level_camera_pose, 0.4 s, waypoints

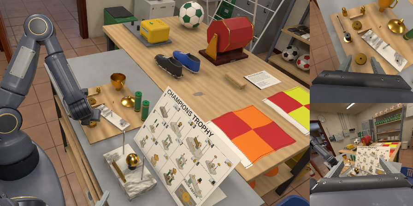R 1 519 254, 31 7 95, 94 12 -32, 110. L -212 815 815, 0 80 61, 100 0 1, 58. Base. Camera 876, 7 65 76, 99 -10 0
R500630313531507595594512468110 L447704454500580561600500501058 B500500500

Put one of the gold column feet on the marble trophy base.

L447711457500580561600500501018
